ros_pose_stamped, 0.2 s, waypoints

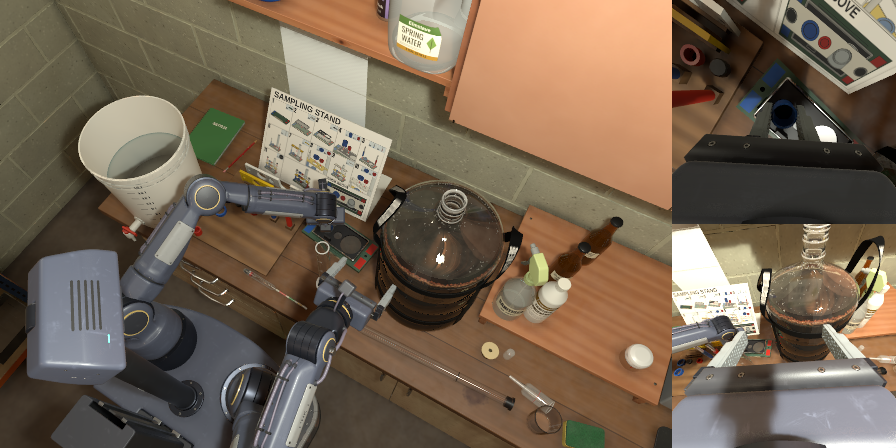R 365 -291 461, 88 -2 -47, -3 -100 0, 109. L 607 -32 66, 25 15 -96, 50 -86 0, 33. Base. Camera 8 -456 1448, 39 25 -89, 51 -86 -2
right_pose: {position: {x: 0.3652, y: -0.2908, z: 0.4609}, orientation: {x: 0.857, y: -0.013, z: 0.515, w: 0.007}}
right_gripper: {position: 0.1091}
left_pose: {position: {x: 0.6071, y: -0.0318, z: 0.0659}, orientation: {x: -0.955, y: -0.257, z: -0.143, w: 0.040}}
left_gripper: {position: 0.0330}
base: {forward: 0.0000, left: 0.0000, turn_left: 0.000}

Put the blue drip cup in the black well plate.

right_pose: {position: {x: 0.3652, y: -0.2909, z: 0.4609}, orientation: {x: 0.857, y: -0.013, z: 0.515, w: 0.007}}
right_gripper: {position: 0.1100}
left_pose: {position: {x: 0.6076, y: -0.0310, z: 0.0568}, orientation: {x: -0.955, y: -0.257, z: -0.144, w: 0.040}}
left_gripper: {position: 0.0000}
base: {forward: 0.0000, left: -0.0001, turn_left: 0.000}
